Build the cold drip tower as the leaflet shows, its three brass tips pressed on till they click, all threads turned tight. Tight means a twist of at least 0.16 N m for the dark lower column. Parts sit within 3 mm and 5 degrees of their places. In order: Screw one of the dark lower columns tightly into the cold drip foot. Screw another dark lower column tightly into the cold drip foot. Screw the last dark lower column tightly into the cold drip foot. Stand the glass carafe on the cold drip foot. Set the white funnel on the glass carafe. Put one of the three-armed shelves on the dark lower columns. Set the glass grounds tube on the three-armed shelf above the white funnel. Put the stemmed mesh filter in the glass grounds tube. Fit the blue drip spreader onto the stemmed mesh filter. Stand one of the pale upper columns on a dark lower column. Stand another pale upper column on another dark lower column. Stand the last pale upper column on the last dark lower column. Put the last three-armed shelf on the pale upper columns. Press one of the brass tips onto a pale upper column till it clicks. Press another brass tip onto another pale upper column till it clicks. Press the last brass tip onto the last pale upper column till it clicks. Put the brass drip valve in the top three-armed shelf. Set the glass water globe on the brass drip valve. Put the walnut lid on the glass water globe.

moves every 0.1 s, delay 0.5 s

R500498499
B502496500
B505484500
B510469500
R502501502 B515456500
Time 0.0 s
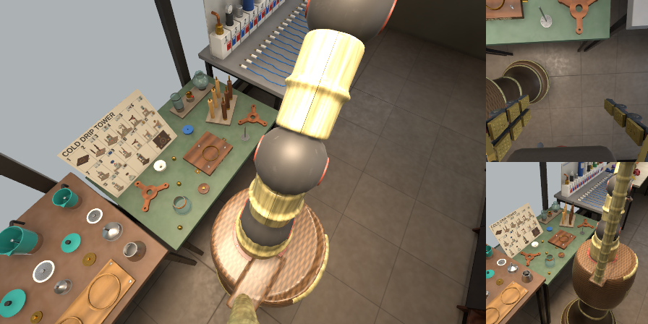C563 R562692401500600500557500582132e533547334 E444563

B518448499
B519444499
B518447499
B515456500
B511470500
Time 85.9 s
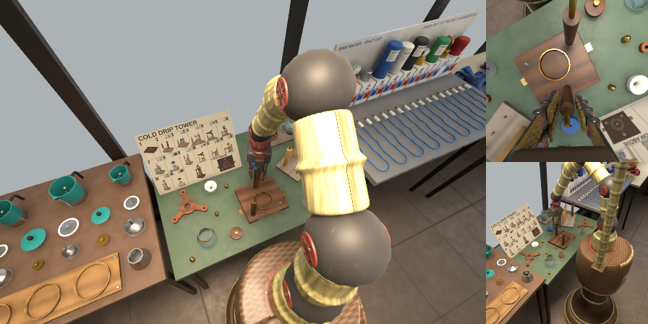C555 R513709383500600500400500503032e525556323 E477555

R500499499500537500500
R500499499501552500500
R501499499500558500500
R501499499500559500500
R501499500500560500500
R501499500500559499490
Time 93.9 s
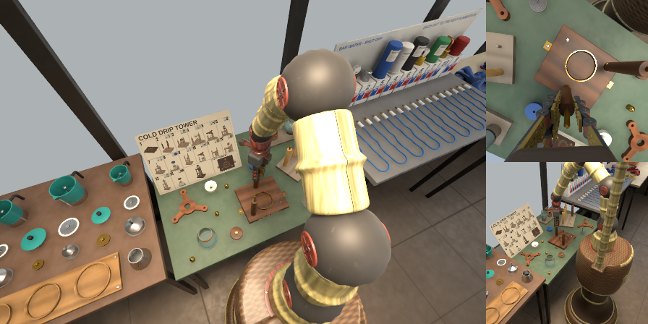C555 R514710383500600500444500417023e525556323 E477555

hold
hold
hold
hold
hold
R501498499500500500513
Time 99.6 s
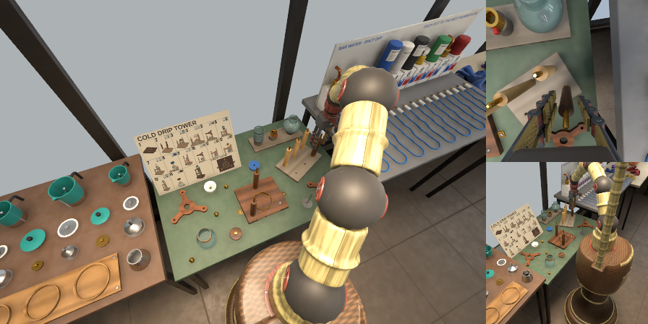C555 R590711429500600501596499529042e563579348 E477555

hold
hold
hold
R499498499500500500474
hold
hold
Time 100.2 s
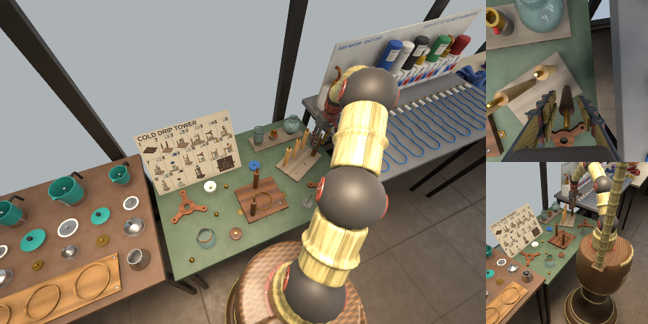C555 R590711429500600501596499529042e563579348 E477555

hold
hold
hold
hold
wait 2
R500498499500500500490
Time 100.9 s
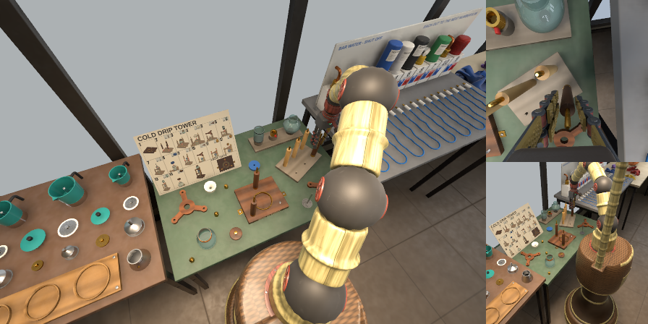C555 R590711429500600501596500529029e563579348 E477555

hold
hold
hold
hold
hold
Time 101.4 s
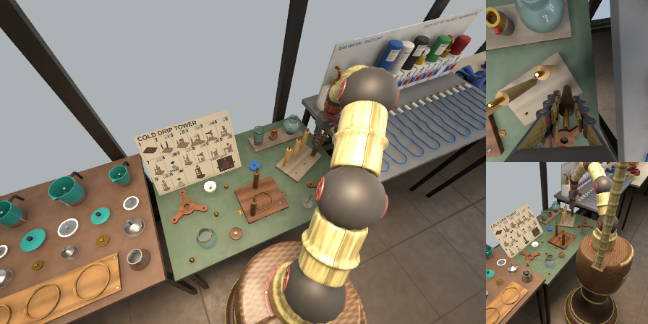C555 R590711429500600501596500529023e563579348 E477555

hold
R500490499
R498482496500497500500
R489476485500484500500
R478477470500470500500
R470482460500459500500
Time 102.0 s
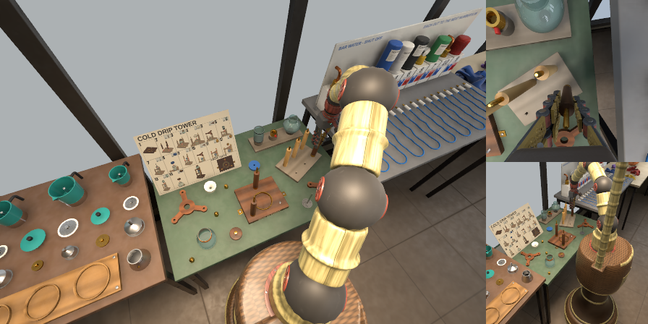C555 R590711429500600500596500529023e563579348 E477555

R467487455499454500500
R466493454499452500500
R467496455499451500500
R466497454498451500500
R466497454498451500500
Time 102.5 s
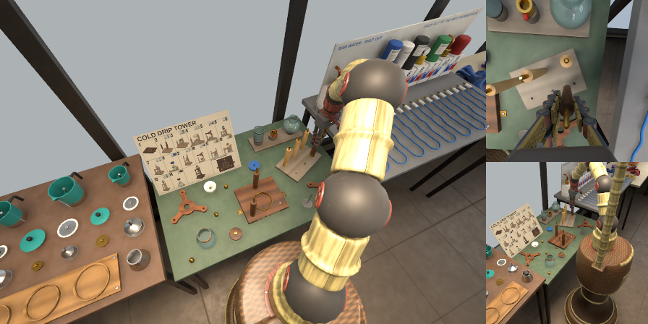C555 R584703421500600501584499554023e559571342 E477555

R466498453499450501500
R467498454499450501500
R466500453499451501500
R466500454499451501500
R466502454498451501500
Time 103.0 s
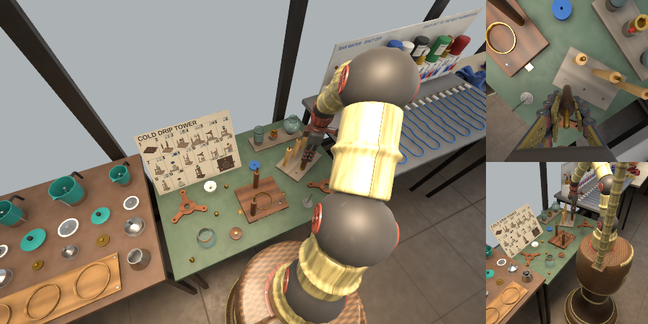C555 R568701399501600500515500599023e550558328 E477555

R468503456498452501500
R473507462499459501500
R479507470499469501500
R488505483499482501500
hold
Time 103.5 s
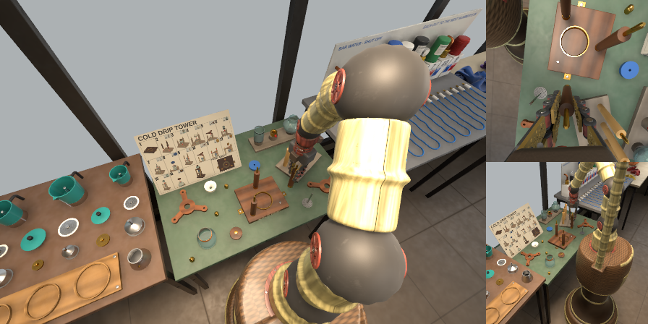C555 R551701377501600500434500575023e542550315 E477555

hold
R501498500
hold
R500499499
R501501499
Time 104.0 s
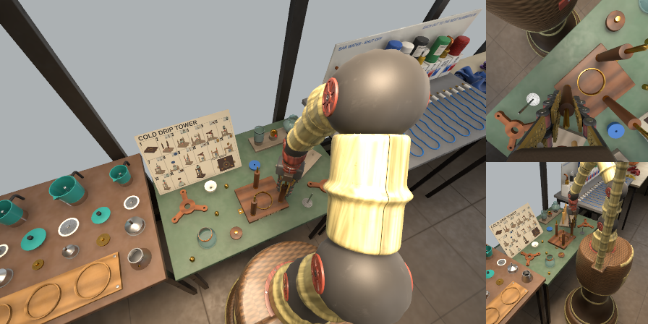C555 R540705363501600499404501529023e537547308 E477555

R502504500
R501505500
R500505499
R500504498501500500500
R500504498
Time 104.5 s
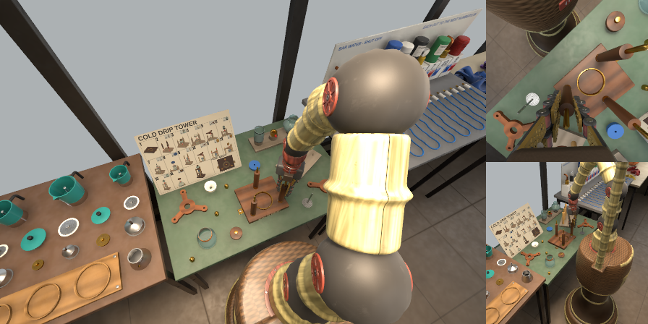C555 R540705363500600499404501529023e537548308 E477555

R500504499
R500503499
R500498499
R500498500
hold
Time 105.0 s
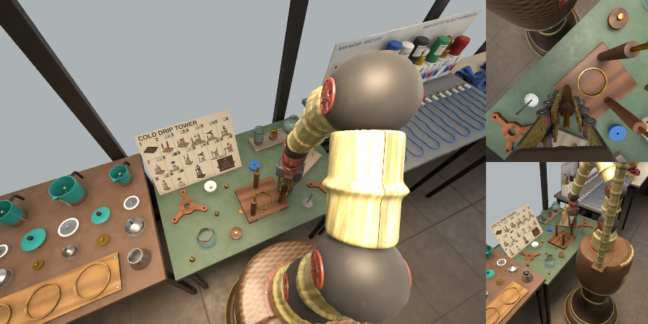C555 R540708363500600499404501529023e537549310 E477555

hold
hold
hold
R500498500500504500500
R501499501500523500500
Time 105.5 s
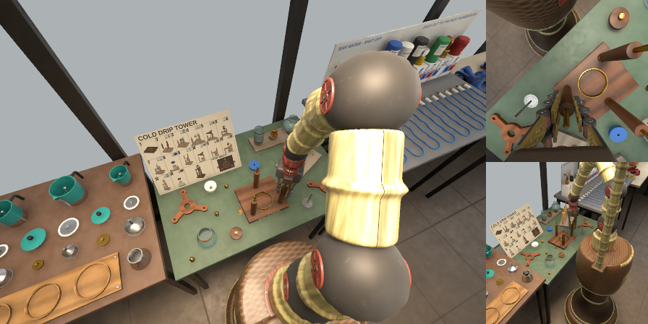C555 R540709363500600499404500529023e537550311 E477555

R501499501500544500500
R501499501500557500500
R501499500500560500500
R501499500500560500500
R501499500500560500500
R501499500500560500500
R501499500500560500500
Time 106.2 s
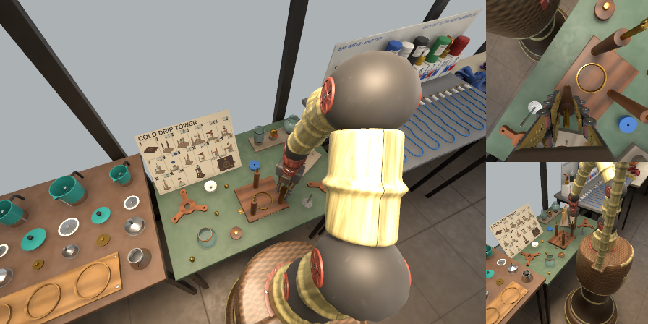C555 R540709363500600499417500556023e538550311 E477555

R501499500500560500500
R501499500500560500500
R501499500500560500500
R501499500500561500500
R500499499500561500500
